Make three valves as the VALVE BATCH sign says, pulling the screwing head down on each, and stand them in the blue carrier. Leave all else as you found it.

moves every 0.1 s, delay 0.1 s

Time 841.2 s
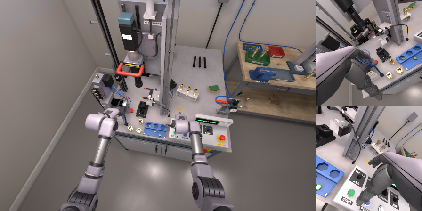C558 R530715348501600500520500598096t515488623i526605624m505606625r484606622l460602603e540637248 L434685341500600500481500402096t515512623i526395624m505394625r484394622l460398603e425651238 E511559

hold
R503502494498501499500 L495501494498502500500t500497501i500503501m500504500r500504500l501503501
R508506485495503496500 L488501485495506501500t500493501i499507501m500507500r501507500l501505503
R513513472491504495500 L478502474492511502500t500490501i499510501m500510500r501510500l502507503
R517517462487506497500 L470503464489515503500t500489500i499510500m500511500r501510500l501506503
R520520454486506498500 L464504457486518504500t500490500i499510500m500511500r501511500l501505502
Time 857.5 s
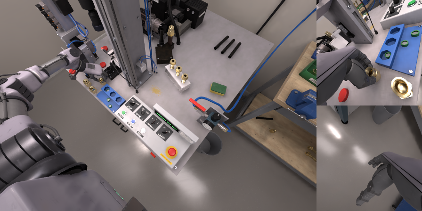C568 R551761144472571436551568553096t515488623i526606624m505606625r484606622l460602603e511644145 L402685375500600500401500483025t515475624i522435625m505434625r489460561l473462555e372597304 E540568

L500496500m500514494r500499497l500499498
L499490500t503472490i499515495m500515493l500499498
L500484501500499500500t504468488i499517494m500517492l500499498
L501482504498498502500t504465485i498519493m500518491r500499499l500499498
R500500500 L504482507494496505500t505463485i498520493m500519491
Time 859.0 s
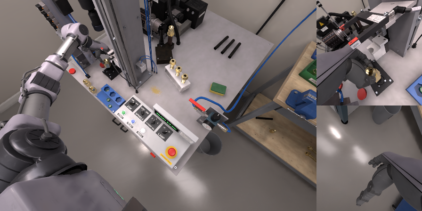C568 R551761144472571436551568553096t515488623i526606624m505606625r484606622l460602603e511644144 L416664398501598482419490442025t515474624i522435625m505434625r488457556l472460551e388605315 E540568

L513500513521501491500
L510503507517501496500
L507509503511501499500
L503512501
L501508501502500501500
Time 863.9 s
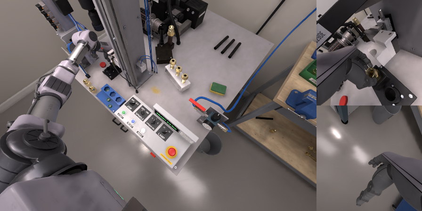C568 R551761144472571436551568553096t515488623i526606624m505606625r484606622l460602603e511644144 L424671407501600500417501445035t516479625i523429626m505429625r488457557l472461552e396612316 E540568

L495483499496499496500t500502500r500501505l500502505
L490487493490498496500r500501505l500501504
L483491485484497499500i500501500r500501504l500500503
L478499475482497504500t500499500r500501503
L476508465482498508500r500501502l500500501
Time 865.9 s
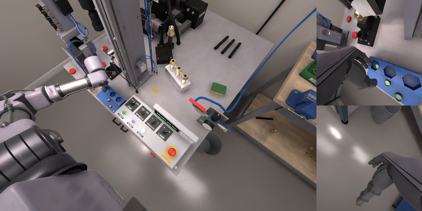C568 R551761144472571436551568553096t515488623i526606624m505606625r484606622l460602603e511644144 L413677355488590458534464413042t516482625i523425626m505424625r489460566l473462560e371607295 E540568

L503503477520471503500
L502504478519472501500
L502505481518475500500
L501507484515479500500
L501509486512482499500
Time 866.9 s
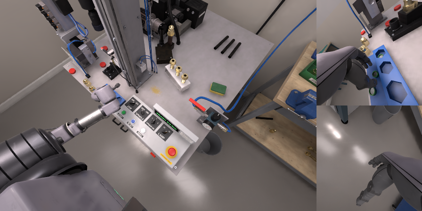C568 R551761144472571436551568553096t515488623i526606624m505606625r484606622l460602603e511644145 L415685341500600500584500446042t516482625i523425626m505424625r489460566l473462560e382634265 E540568

L500500500
hold
hold
L501508502t499497500i500503500m500503500
L502515503500499499500t499495500i499506500m500505500
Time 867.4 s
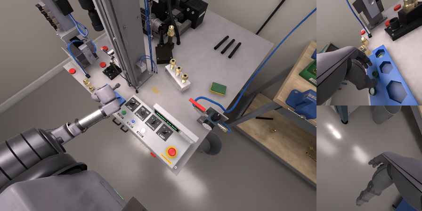C568 R551761144472571436551568553096t515488623i526606624m505606625r484606622l460602603e511644144 L415685342500600500584500446042t516482625i523425626m505424625r489460566l473462560e383634265 E540568

L502513501t500495500m500505500
L500507500t500495500i499506500m500505500
L499503500t500495500i499506500m500505500
Li499506500m500505500
Lt500495500i499507500m500505500
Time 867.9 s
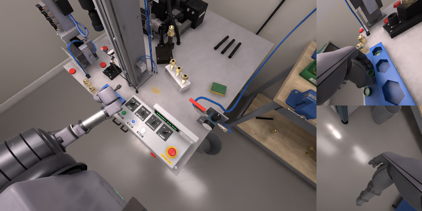C568 R551761144472571436551568553096t515488623i526606624m505606625r484606622l460602603e511644144 L415690342501600500585500447026t515474625i522434626m505432625r489460566l473462560e386637264 E540568

L501501500t500495500i499507500m500505500
Lt500495500i499507500m500505500
Lt500498500m500505500
Lt500500499i500502499m500505500
Lm500506500
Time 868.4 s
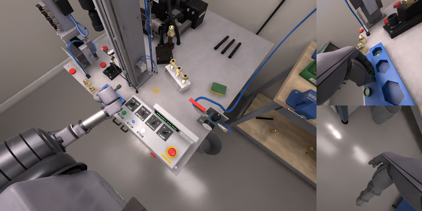C568 R551761144472571436551568553096t515488623i526606624m505606625r484606622l460602603e511644144 L415690342501600500585500447017t515471625i522440627m505440626r489460566l473462560e386637264 E540568

Lt501493498i499506498m500501499
L500499500t501488497i499508498m500501498r500500498l500500498
L500496500499500501500t502484497i499509498m500503498r500500497
L500488500m500505498l500500497
L500481501499502500500t502486497i499510497r500500497
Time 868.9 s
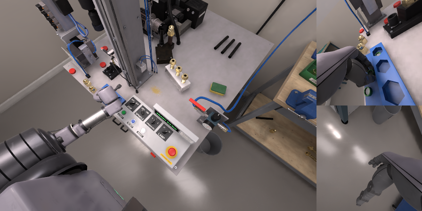C568 R551761144472571436551568553096t515488623i526606624m505606625r484606622l460602603e511644144 L415689342500600499585500447014t514470624i521441626m505441625r489460564l473462558e386637264 E540568

L500481504496506500500r500500497l500500498
L501484507491512501500l500500498
L503485511486519502500r500500497l500500498
L503485514482524502500
L503485516479527501500r500499497l500499498
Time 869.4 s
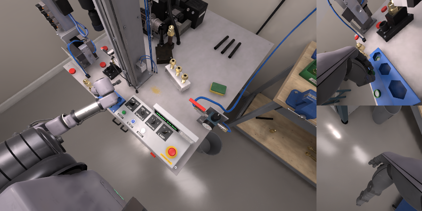C568 R551761144472571436551568553096t515488623i526606624m505606625r484606622l460602603e511644145 L416680345496599484571492430014t514470625i521441626m505441625r489460560l473462555e379629274 E540568

L503486517477528499500
L503485519476528496500
L502483522476526492500r500499498l500499498
L500480526477519486500
L498478531478510481500
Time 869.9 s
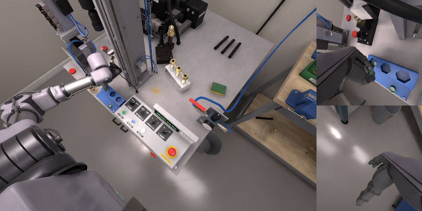C568 R551761144472571436551568553096t515488623i526606624m505606625r484606622l460602603e511644144 L417671354486584448528454416014t514470625i521441626m505441625r488458556l473461552e374612295 E540568

L495476538483499475500
L494475542490491471500
L493475545499492470500
L495478544507500472500
L499483536514511478500
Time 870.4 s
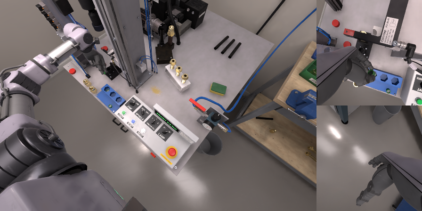C568 R550761144471571436551568553096t515488623i526606624m505606625r484606622l460602603e511644144 L416657375524571434499432427014t514470625i521441626m505441625r488458556l472461551e377597310 E540568

L502488529520520483500
L501492524523525487500
L501494521524526488500
L503498519524525489500
L504501519526525489500
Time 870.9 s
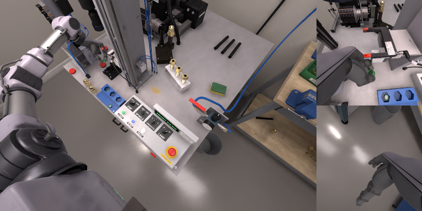C568 R551761144472571436551568553096t515488623i526606624m505606625r484606622l460602603e511644144 L416652390524585453451469419014t514470625i521441626m505441625r488458556l472461551e380595313 E540568

L505507519526523492500
L506512521527521496500
L511519522524516503500
L515525522522512510500
L515522515516508513500
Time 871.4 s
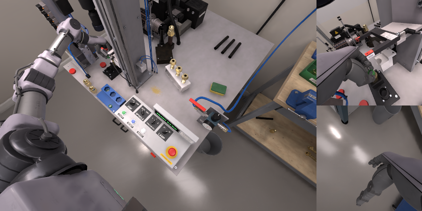C568 R550761144472571436551568553096t515488623i526606624m505606625r484606622l460602603e511644144 L420658403517598487422505438014t514470625i521441626m505441625r488458556l472461551e386601316 E540568

L511517508510505514500
L505515503505503510500
L503514501502501505500
L501509500
L500503500
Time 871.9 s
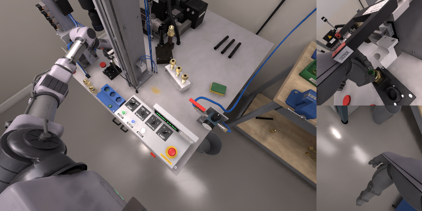C568 R551761144472571436551568553096t515488623i526606624m505606625r484606622l460602603e511644144 L424667407500600499417500444014t514470625i521441626m505441625r488458556l472461551e394610315 E540568

hold
hold
L500502500t501490497i499508497m500503498r500499500l500499500
L500503500501500500500t500497499i500503499m500501499
L500502500t500501500i500499500m500499500r500501500l500501500
Lr500501500l500501500
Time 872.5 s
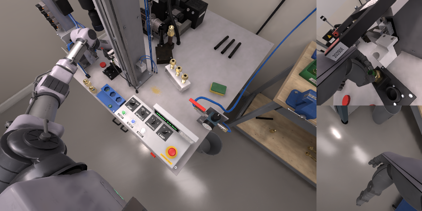C568 R551761144472571436551568553096t515488623i526606624m505606625r484606622l460602603e511644144 L423668407500600500417500444015t514471625i521442626m505441625r488457556l472460551e394610315 E540568

Lt501500500i500498500m500499500
Li500498500m500498500
Lt500502500i500495500m500497500
Lt500505499i501490500m500493500r500501503l500501502
Lt501509499i502484499m500491500r500501505l500501505
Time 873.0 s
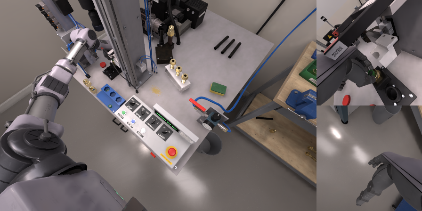C568 R551761144472571436551568553096t515488623i526606624m505606625r484606622l460602603e511644144 L423668407500600500417500444019t514473625i522440626m505438625r488458556l473461551e394610315 E540568

Lt501509499i501485499m500489500r500500507
Lt500505500i501493499r500501506l500501505
Lt500501500i500499500r500501505l500500504
L500497500t500499500l500500503
L500490500i500502500r500500502
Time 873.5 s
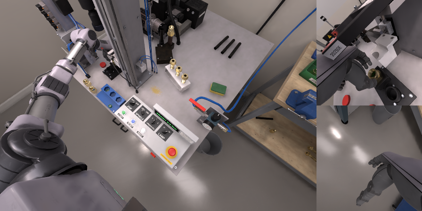C568 R551761144472571436551568553096t515488623i526606624m505606625r484606622l460602603e511644144 L423668407500600500417500444042t515482624i523424625m505426625r489460564l473463558e394611315 E540568

L498485499499499499500i500501500
L492488495494496495500
L485494488491494491500
L479501478492497491500
L475506469496504494500
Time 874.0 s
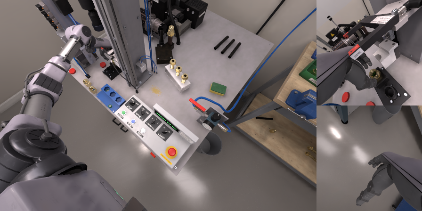C568 R551761144472571436551568553096t515488623i526606624m505606625r484606622l460602603e511644144 L421663404507600493420502440041t515481624i523425625m505426625r489460566l473462559e388606315 E540568

L479510466500512498500
L487511466503519502500
L496511465504526506500
L502511464504531508500
L507511463505535509500
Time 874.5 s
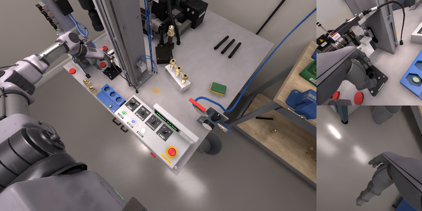C568 R551761144471571436551568553096t515488623i526606624m505606625r484606622l460602603e511644144 L412668387505600492408502462041t515481624i523425625m505426625r489460566l473462559e374593309 E540568

L510509465505537509500
L513507467505537509500
L516506469505536508500
L518505470506536508500
L521504471507535508500
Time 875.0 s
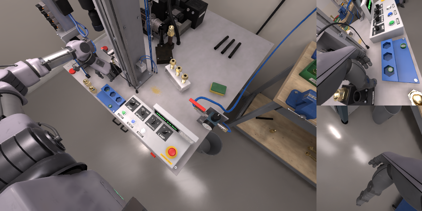C568 R551761144472571436551568553096t515488623i526606624m505606625r484606622l460602603e511644144 L417673369487599506405486527041t515481624i523425625m505426625r489460566l473462559e372591307 E540568

L525502470510535509500
L530501469513533510500
L537499469516525509500
L542497470517514506500
L544495476516495501500
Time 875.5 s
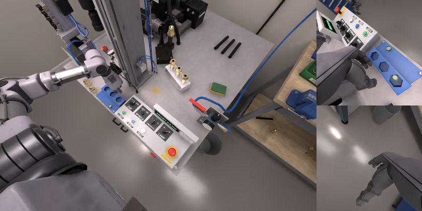C568 R551761144472571436551568553096t515488623i526606624m505606625r484606622l460602603e511644144 L432673353482591536440461570041t515481624i523425625m505426625r489460566l473462559e371601301 E540568

L544494484513479496500
L540494491508469493500
L536495496504465492500
L534496500502463491500
L532496504501464490500
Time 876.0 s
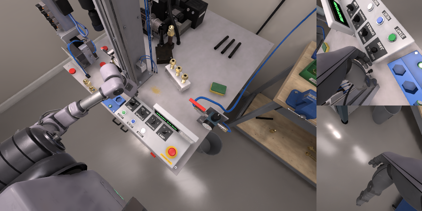C568 R551761144472571436551568553096t515488623i526606624m505606625r484606622l460602603e511644144 L453670346471585544418454535041t515481624i523425625m505426625r489460566l473462559e390634283 E540568

L532496508501464489500
L532496512502464489500
L535496518503465489500
L538495524505465489500
L542494532507465489500
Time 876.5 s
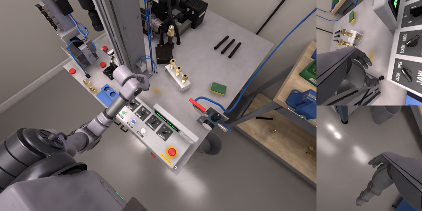C568 R551761144472571436551568553096t515488623i526606624m505606625r484606622l460602603e511644145 L471668350466591524408473472041t515481624i523425625m505426625r489460566l473462559e421648275 E540568

L544494539509466490500
L545494544510466491500
L543494546510467490500
L540494547509468487500
L534496546508468483500
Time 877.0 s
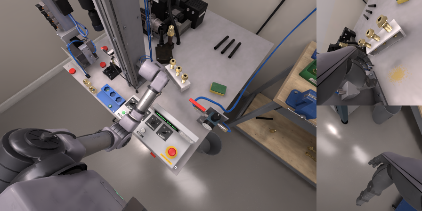C568 R551761144472571436551568553096t515488623i526606624m505606625r484606622l460602603e511644144 L494665370472595516441496419041t515481624i523425625m505426625r489460566l473462559e455646279 E540568

L526497541506469479500
L519500534502472477500
L513503529498475477500
L509505525496479477500
L507508519494485479500
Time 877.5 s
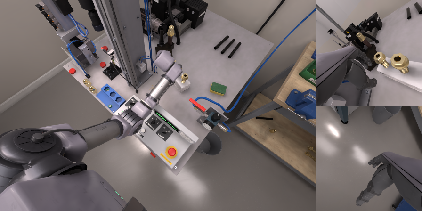C568 R551761144472571436551568553096t515488623i526606624m505606625r484606622l460602603e511644144 L509663389501599512495512401041t515481624i523425625m505426625r489460566l473462559e466636291 E540568

L505511513493490483500
L502515507495495490500
L501515503497498495500
L500509501
hold
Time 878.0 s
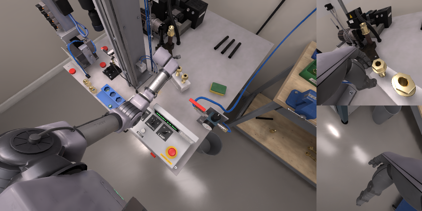C568 R551761144472571436551568553096t515488623i526606624m505606625r484606622l460602603e511644144 L513670395525597503514500401041t515481624i523425625m505426625r489460566l473462559e465633298 E540568

L500500500
hold
hold
hold
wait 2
L512507501500500499500t500498500i500501500m500502500
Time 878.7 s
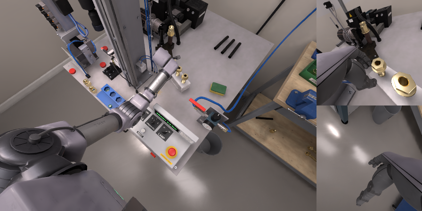C568 R551761144472571436551568553096t515488623i526606624m505606625r484606622l460602603e511644144 L513670395525597504514500401041t515481624i523425625m505426625r489460566l473462559e465633298 E540568

L522513502t500496500i500504500m500505500
L520511502
L512506502t500496500i500504500m500505500
L504503501i500504500m500505500
Lt500497500i500504500m500505500
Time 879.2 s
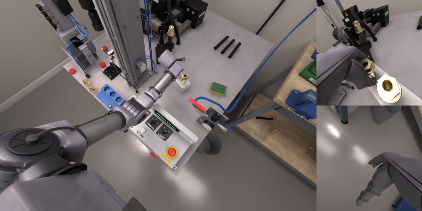C568 R551761144472571436551568553096t515488623i526606624m505606625r484606622l460602603e511644144 L520675396526597503514500401031t515477624i523430625m505431625r489460566l473462559e470630299 E540568

Lt500497500i500504500m500505500
Lt500497500i500504500m500505500
Lt500497500i500504500m500505500
Lt500497500i500504500m500505500
Lt500496500i500504500m500499500
Lt500501500i500504500
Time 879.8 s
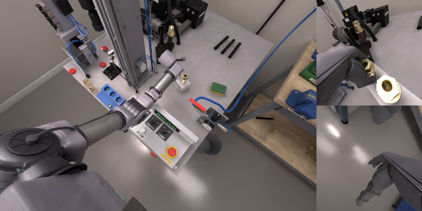C568 R551761144472571436551568553096t515488623i526606624m505606625r484606622l460602603e511644144 L520675396526597504514500401020t515473624i522437625m505439626r489460566l473462559e470630299 E540568

Li500502500
Lt501486496i500506498m500509497r500500499l500500499
Lt502473491i499511496m500515494r500500497l500500497
Lt502481495i499508497m500510496
Lt502477493i499511496m500512495r500500497
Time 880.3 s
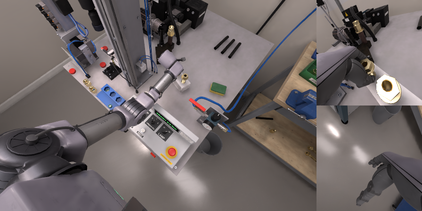C568 R551761144472571436551568553096t515488623i526606624m505606625r484606622l460602603e511644144 L520675396526597504514500401017t515471624i522439625m505439625r489460564l473462558e470630299 E540568

L500499500t503474491i499513495m500514494r500500497l500500498
L500497500t503473490l500500498
L500492500r500500497l500500498
L501487500t503471488i499515494m500515492r500499497l500499498
L501485501t504468486i499517493m500517491l500499498
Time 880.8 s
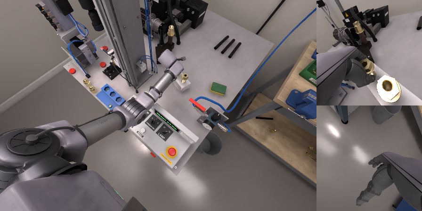C568 R551761144472571436551568553096t515488623i526606624m505606625r484606622l460602603e511644145 L520673396526597503514500401016t515470624i522439625m505439625r489460560l473462555e470630299 E540568

L501483501t505464483i499518492m500519490r500499498l500499498
L500484500t505465484r500499498l500499498
L500485500
L500486500r500499499l500499499
L500485500
